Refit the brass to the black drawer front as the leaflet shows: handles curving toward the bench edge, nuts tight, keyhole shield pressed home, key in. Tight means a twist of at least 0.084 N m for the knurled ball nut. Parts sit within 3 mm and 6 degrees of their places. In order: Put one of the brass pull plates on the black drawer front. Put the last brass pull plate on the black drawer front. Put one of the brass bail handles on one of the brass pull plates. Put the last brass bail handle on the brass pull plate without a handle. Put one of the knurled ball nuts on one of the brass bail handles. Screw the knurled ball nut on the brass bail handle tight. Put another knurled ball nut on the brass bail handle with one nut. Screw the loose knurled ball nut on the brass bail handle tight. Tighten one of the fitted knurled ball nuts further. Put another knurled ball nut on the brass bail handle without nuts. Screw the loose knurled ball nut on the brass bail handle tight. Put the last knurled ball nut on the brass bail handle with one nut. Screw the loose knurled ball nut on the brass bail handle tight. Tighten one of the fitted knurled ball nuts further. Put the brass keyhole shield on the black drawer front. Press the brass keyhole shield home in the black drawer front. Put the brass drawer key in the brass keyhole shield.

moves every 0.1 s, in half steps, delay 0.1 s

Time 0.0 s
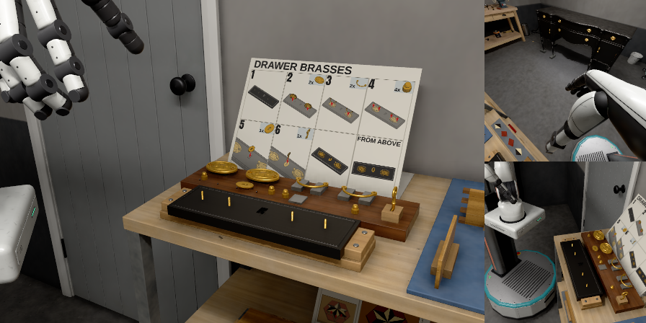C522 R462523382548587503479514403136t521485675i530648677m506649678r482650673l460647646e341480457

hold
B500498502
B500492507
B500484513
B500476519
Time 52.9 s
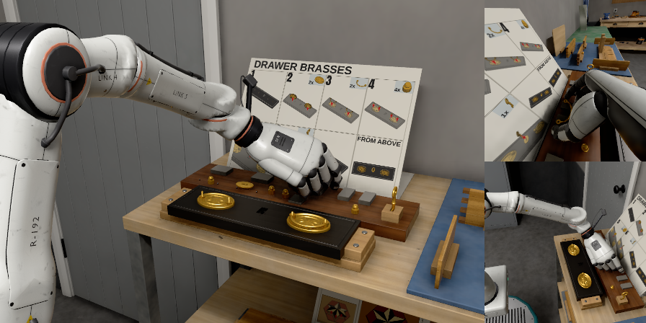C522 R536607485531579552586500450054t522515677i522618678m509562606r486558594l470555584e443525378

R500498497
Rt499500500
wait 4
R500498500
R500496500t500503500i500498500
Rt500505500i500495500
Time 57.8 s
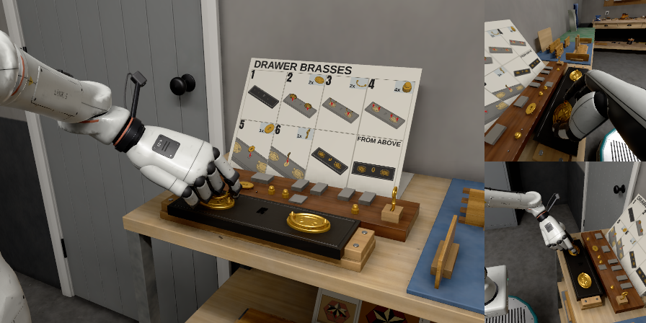C522 R485600462531580552586500449046t522520676i522612678m509564589r486561580l469560572e429520344

hold
R501502499
R501504499
R501504499
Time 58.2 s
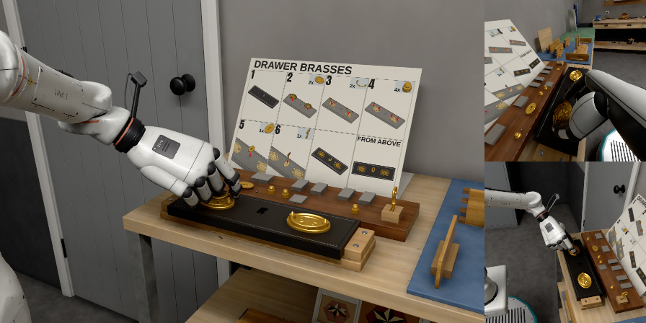C522 R485600462531580552586500449046t522520676i522612678m509564589r486561580l469560572e429520344

R500504497
R500506497
R500506500
R500506500
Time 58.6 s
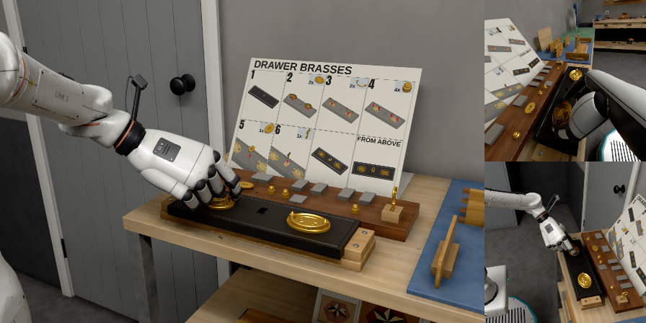C522 R485601461531580552586500449046t522520676i522612678m509564589r486561580l469560572e429520345

R501508499
R501506499
hold
Rt500510499
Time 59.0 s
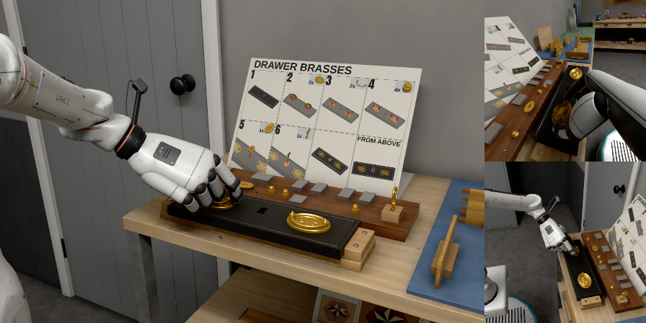C522 R485603462531580552586500449046t522520676i522612678m509564589r486561580l469560572e429520345

hold
hold
Rt500505500i500495500
Rt501500500i500500501
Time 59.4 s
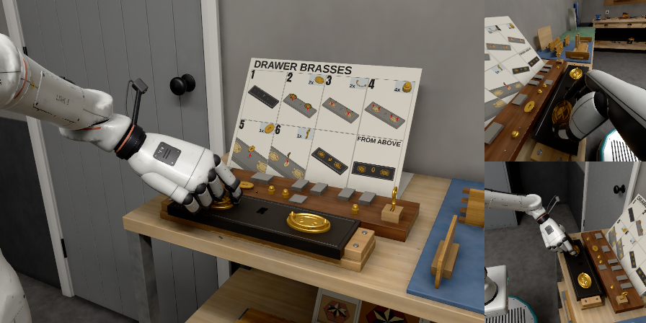C522 R485603461531580552586500449046t522520676i522612678m509564589r486561580l469560572e429520345

Rt500499500i500501500
Rt500499500i500501500
Rt500498500i500502499
Rt500497500i500503500
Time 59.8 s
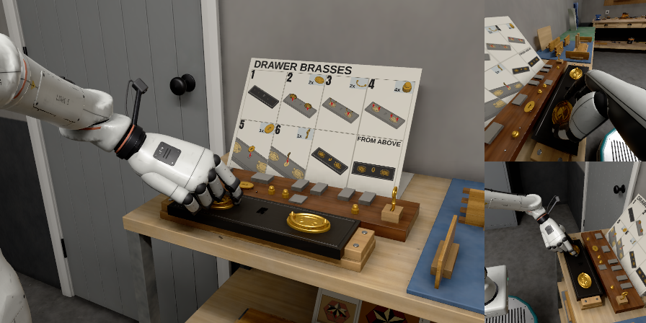C522 R485603462531580552586500449049t522518676i521614678m509564589r486561580l469560572e429520345

Rt500497500
Ri500502500m500498507r500499502l501497504
Rm500499508r500497509l500498504
Rm500500509r500498506l501498508
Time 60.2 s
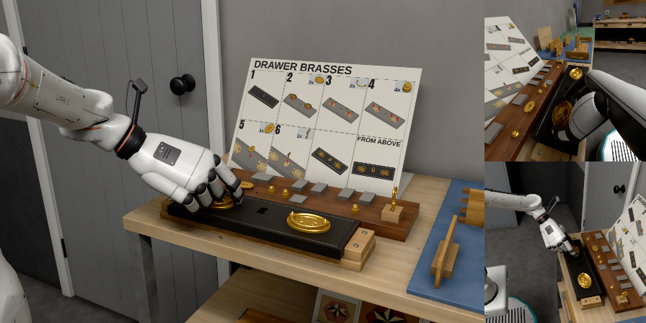C522 R485603462531580552586500449053t522515677i521617678m509562594r486560582l469558575e429520345

Rm500500508l501499505
Rm500499507r500500503l500500502
Rl500500502
Rm500500502r500500503
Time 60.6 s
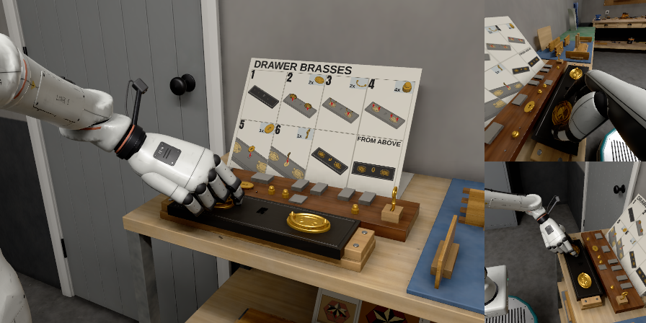C522 R485603462531580552586500449053t522515677i521617678m509562604r486558588l469557580e429520345

Rr500500503l501500502
R501492499t500501500m500500501r500500503l501500502
R501476499r500500503
R500466500r500499502l500499502
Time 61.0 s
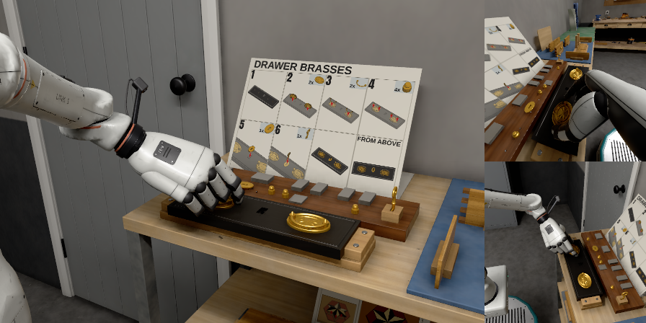C522 R485600462531580552586500449052t522516677i521617678m509562605r486558593l470556583e429520344

R499466499
R500474497
R501486499503500500500l501500500
hold
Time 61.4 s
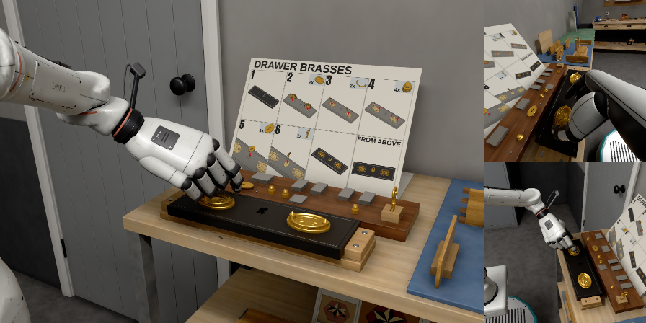C522 R485595461531579552586500449052t522516677i521617678m509562605r486557594l469555585e429520342

hold
hold
Rt500499500i500502500
Rt499492501i499509501
Rt500481501i500520501
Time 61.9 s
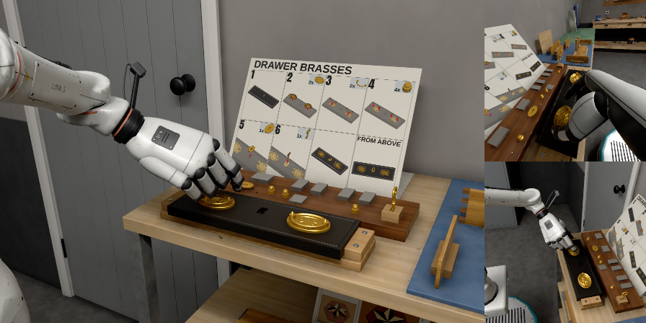C522 R485595461531579553586500449056t521513677i521621679m509562605r486557594l470556585e429520342

Rt500477500i500521500
Rt501483499i501519497
Rt500487497
Rt500493498
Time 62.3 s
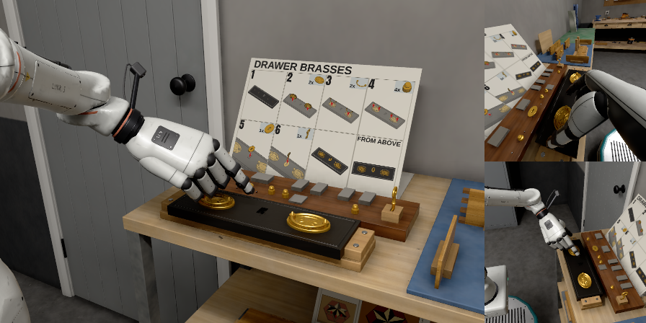C522 R485595461531579553586500449094t522488676i522647677m509562605r486557594l470556585e429520342

hold
Ri500501500
hold
hold
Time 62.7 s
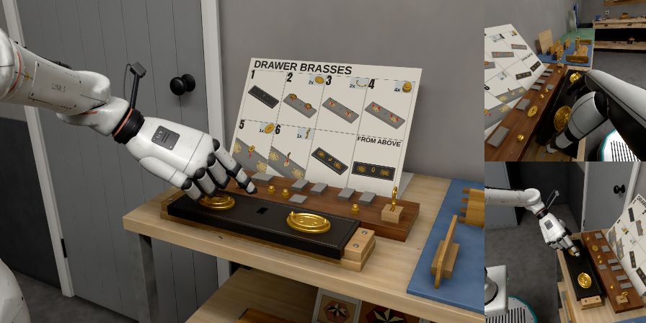C522 R485595461531579553586500449099t521484675i522648676m509562605r486557594l470556585e429520342

R507498502496494498500t500510502i500497501
R517498504492488500500t500515502i500492502
R527498505487482501500t500516501i500488501
R534496507484476501500t500511500i500491500
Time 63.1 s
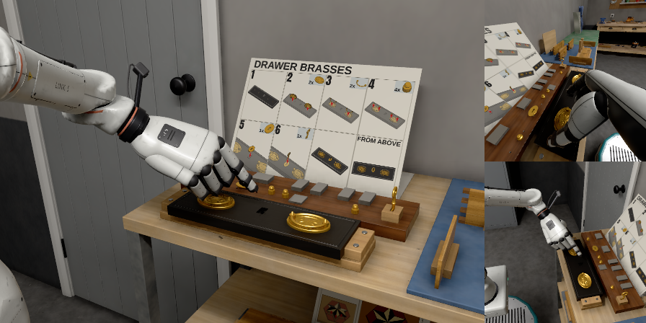C522 R488595462526582550590497457079t522499677i522637680m509562606r486557594l470556585e428520342

R539496510482472501500t500510499i500494498
R542496510480470499500t500512500i500492499
R541496512480470499500t500513500i500489500
R539496510482472501500t500511499i500487500
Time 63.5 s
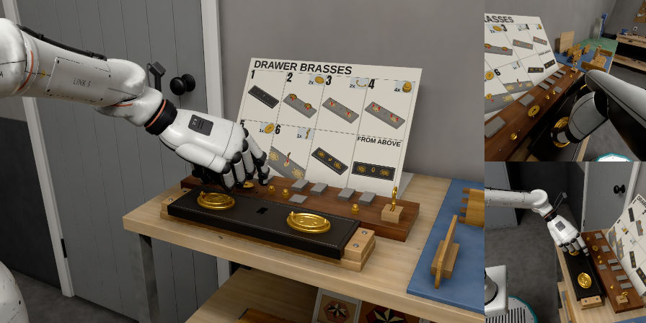C522 R496595465516590541597493479058t522514677i522625678m509562606r486557594l470556585e427520344

R539496510483472499500t500509495i500488500
R539496510482470498500t500509489i500488492
R538496511482470498500t500509484i500488485
R539496513482470498500t500503491i502489481
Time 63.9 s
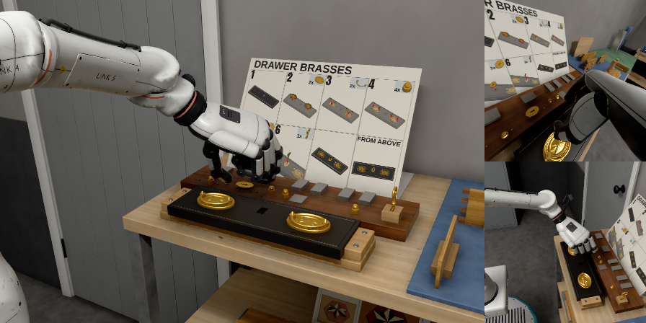C522 R504595467508595530600491503035t522528665i522607669m509562606r486557594l470556585e428520348

R541496512482470498500t501504489i502490487
R541496512482470501500t502509493i502490494
R538496511482472501500t502512495i501491499
R539498513482470498500t501509499i500495500
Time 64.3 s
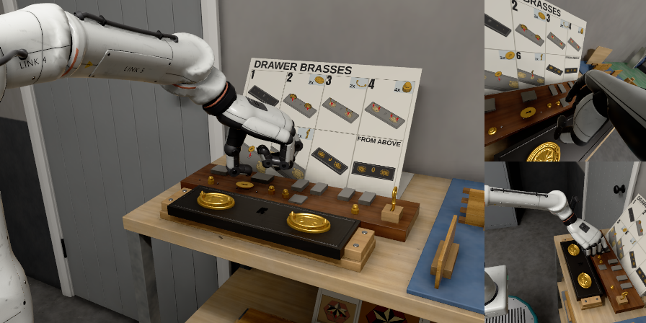C522 R512595469502599516596494526019t524537655i524593656m509562605r486557594l470556585e432520355

R536498513482470498500i500495500
R535504511483472499500t500502500
R528518510486478499500
R522534507492484500500t500502500
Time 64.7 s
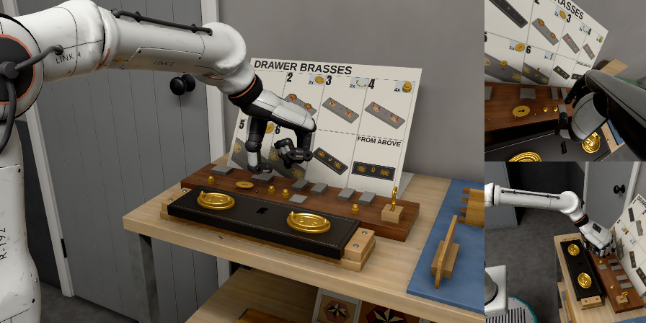C522 R519597471500600502589499546012t524542655i525589657m509561605r486557594l470556585e437521363

R513540502496490498500t500499500
R504536499t500501499i500497499m500500499r500500499l500500499
R500522497t500501500i500499500m500501500r500501500l500500501
Rt500502500i500499500r500501500l501500500
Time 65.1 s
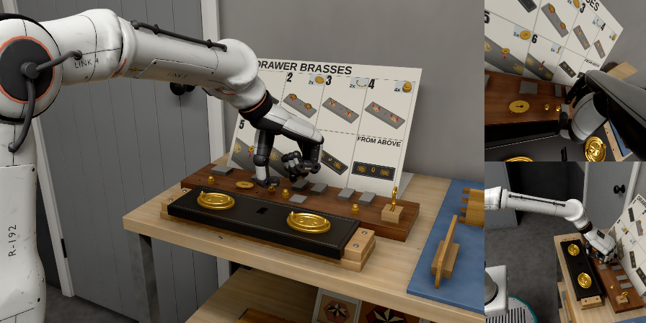C522 R521605472501600500587499550010t524543654i525588656m509562605r486557593l470556584e439522366

Rt501504499i501497499m500500498r500500498l500500498
Rt500501500i500499500m500500501r500499500l500500499
R499498499i500501500l500500501
hold
hold
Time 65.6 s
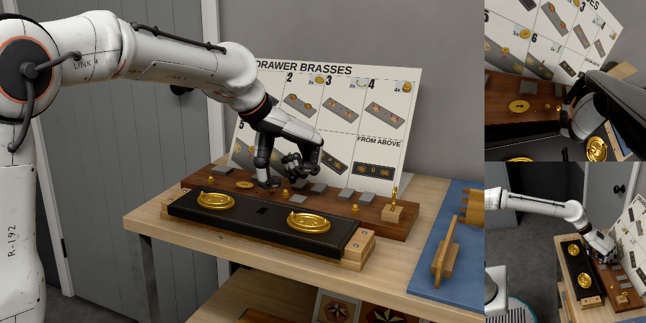C522 R521605472501600501587499550009t524545654i525588657m509562606r486557594l470556585e439522366

hold
R503512506
R507524513
R505534512
R501530504
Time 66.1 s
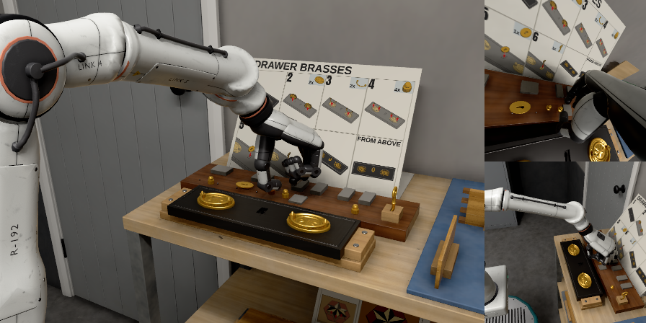C522 R522608474501600500587499550009t524545654i525589657m509562606r486557594l470556585e441522368

R499518499
hold
hold
hold
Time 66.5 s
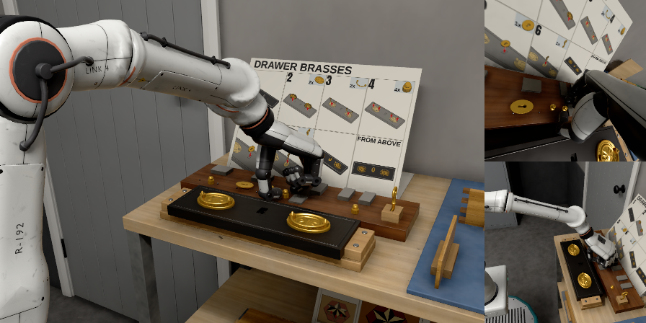C522 R522612474501600501587499550009t524545654i525588656m509562606r486557594l470556585e441522369

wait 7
Rt500505500i500495500
hold
Ri500495500
Rt500503500i501495500
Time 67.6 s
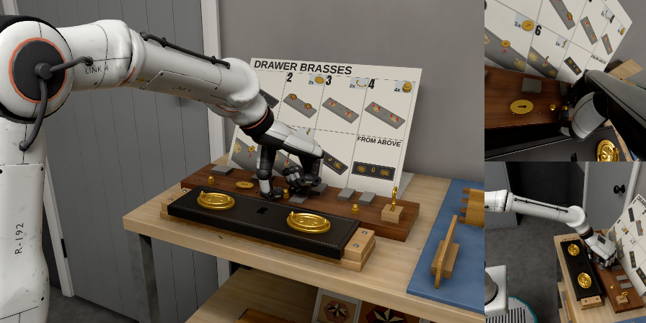C522 R522612474501600501587499550002t524549654i525584657m509562606r486557594l470556585e441522369

Ri501495500
Rt500503500i501495500
Rt500500499i500499499m500500499l500500499
Rt500502498i500497497m500500496r500501496l501500496
Rm500499495r500500496
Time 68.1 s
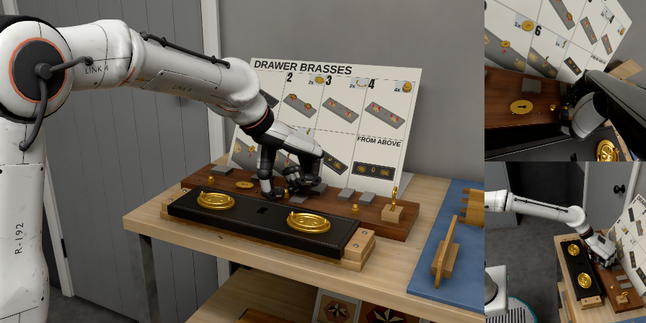C522 R522612474501600501587499550000t524550655i526581657m509562605r486557593l470556584e441522369

Rt501504499i501496499m500500495r500500496l501501496
Rm500500495r500500496l501501496
Rm500500496r500500496
Ri500497499m500500496r500501496l500501497
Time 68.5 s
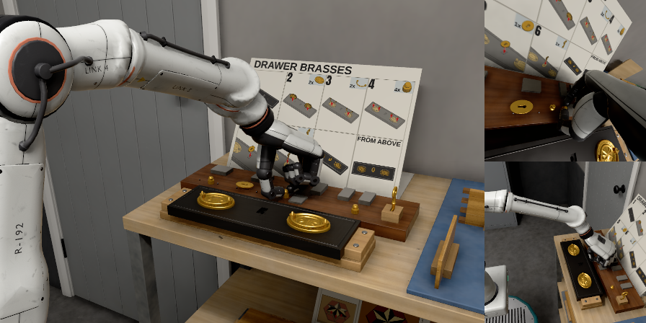C522 R522611474501600501587499550000t525551654i527580656m509562598r486557587l470557578e441522369

R499492499m500500496r500501496l500501497
R499476499
R500458494t500504499i500496499m500501497r499502498l500501498
R499444487500502503500
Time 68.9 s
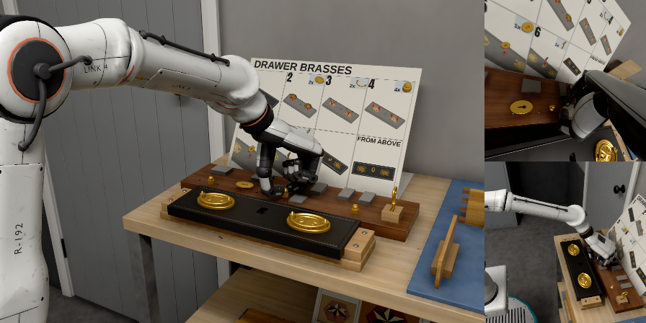C522 R522608474501600501587499550000t525551654i526580657m509562594r486558583l470558575e440522368

R500450467
R500468438500500500500t500504498i501496498r500502499
R499488414
R500496405
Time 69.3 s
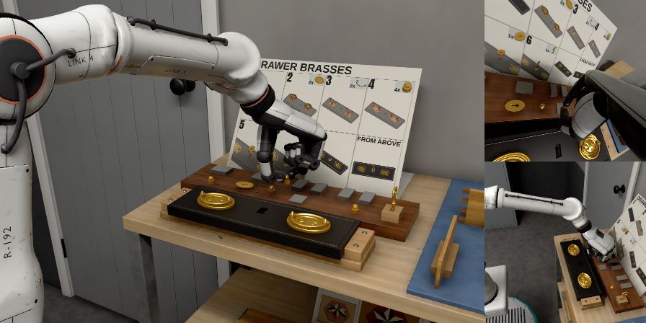C522 R522600464500600501587499549000t525551655i526579657m509563592r486560582l469559574e435520358

R500498408
R499500414
R500504429
R499510455
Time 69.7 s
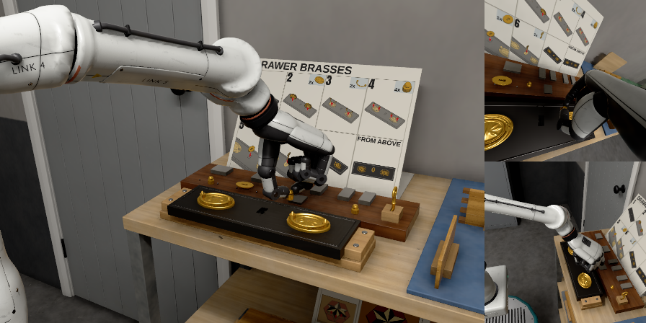C522 R522600445501600501587499549000t525551655i526579657m509563592r486561582l469559574e426520347

R501512480
R500506494
Rt500503498i500497498r500499500
Rt500502499m500500502r500499502l501499502
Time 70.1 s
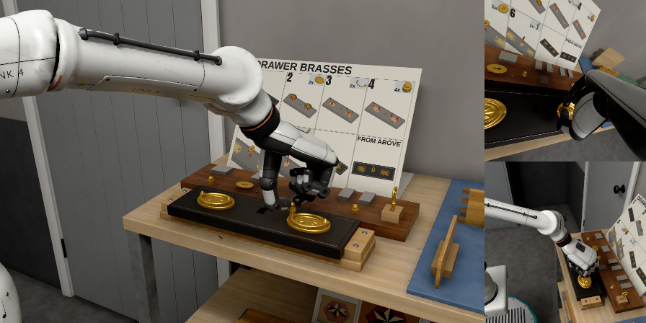C522 R522602441500600501587499549000t525551655i526579657m509563592r486561582l469559574e425520346

Ri500498499m500500503r500499503
Rt500503499m500500503l501499503
Rm500500503
hold
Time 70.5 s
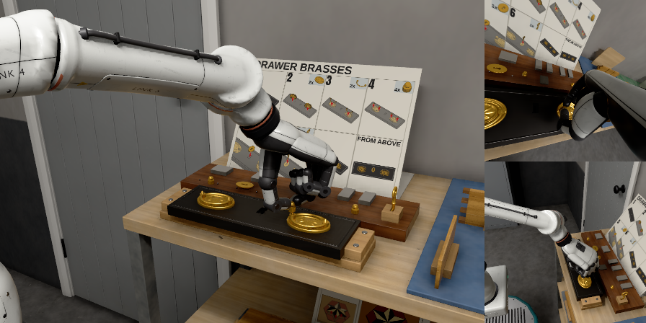C522 R522602441500600500587499549000t524551655i526580657m509563595r486559585l470557577e425520347

hold
R501500499
R501502499
R500504500
R499504499
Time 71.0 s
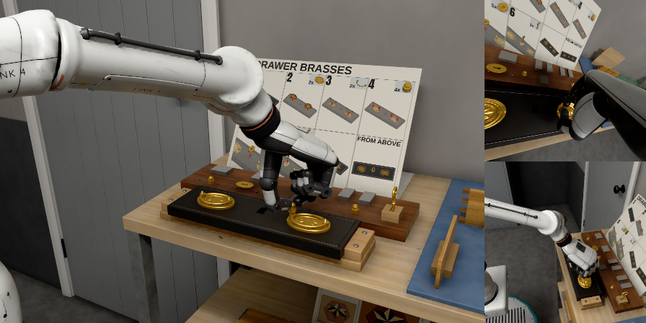C522 R522603441500600500587499549000t524552655i526580657m509562596r486559585l470557577e426520347

R499504499r500499501
R499504499
hold
R500498500
hold
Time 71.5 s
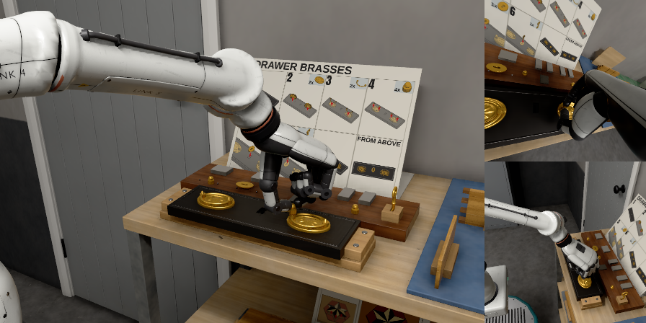C522 R522603441500600501587499549000t524552655i526580657m509563596r486558586l470557578e426520347

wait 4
Rt500501499
Rt500501500i500499500
Rt500499500i500501500
R499500499t500498500i500502500
Rt500497500i500503500
Rt500497500i499503500
Ri499504500m500500501r500500501l500500501
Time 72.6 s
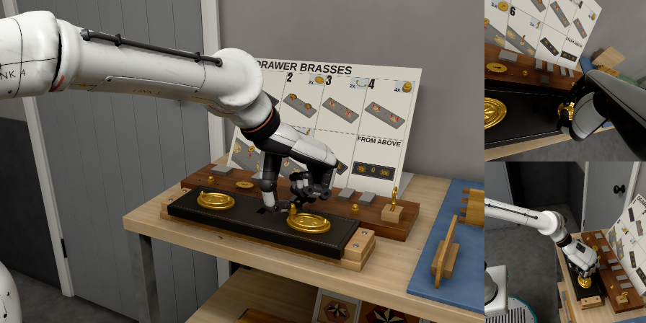C522 R522603441500600501587499549002t524549655i526582657m509563596r486558586l470557578e426520347

Rm500499504r500500503l500499502
Ri500502499m500498505l500500504
Ri500500499m500499505r500500503
Rr500500503l500500502
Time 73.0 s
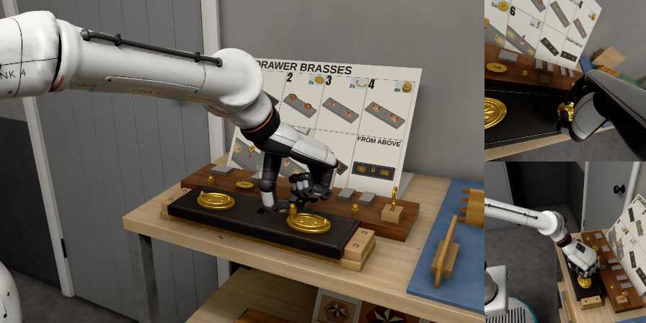C522 R522603441500600500587499549004t524548655i525586657m509561601r486558589l470557581e426520347

R501500499m499501503r499500503l500500502
R501500499500498500500m499501503r499500503l500499502
Rr500499502
Rl501499501
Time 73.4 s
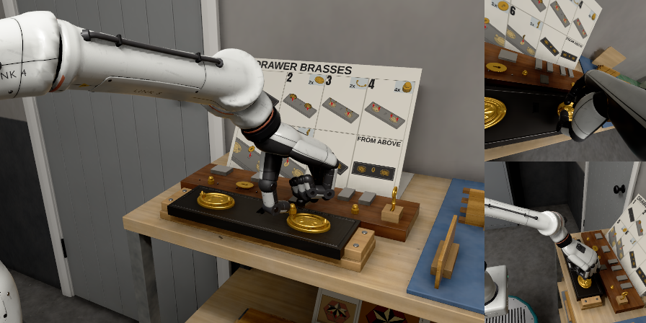C522 R522603441500600500587500550005t524548655i525586657m509561605r486558593l469556584e426520347

Rr500499501
Rl501500501
Rt500503500i500497500
Rt500505500i500495500
hold
Rt500504500i501494500
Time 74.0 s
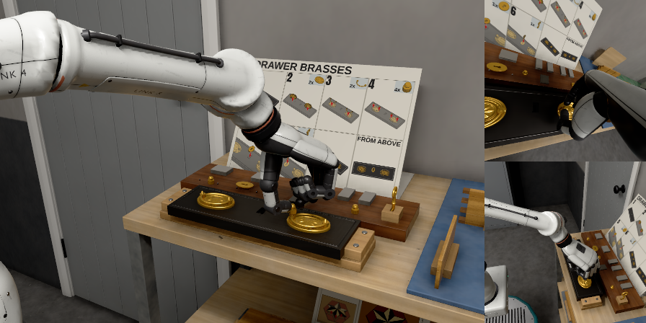C522 R522603441500600500587499550000t524551655i525583657m509562605r486557594l470556585e426520347

Rt501498500i501495500
Ri501494500
Rt500501498i500498498r500500499l500500499
Rt500505498i500497497m500500496r500500496l500500497
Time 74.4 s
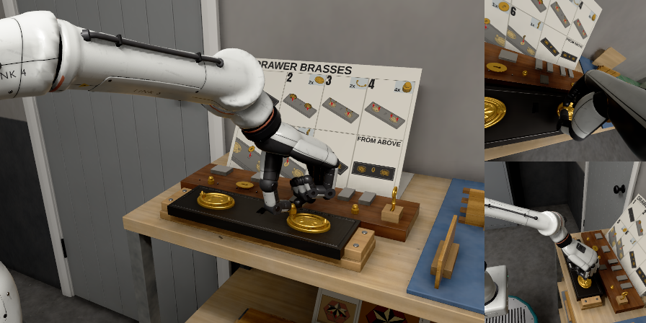C522 R522603441500600500587499550000t525550655i526579658m509562605r486557594l470556585e426520347

Rl501500496
Rm500500495r500500496l501501496
Rm500500495r500500496l501501496
Rr500501496
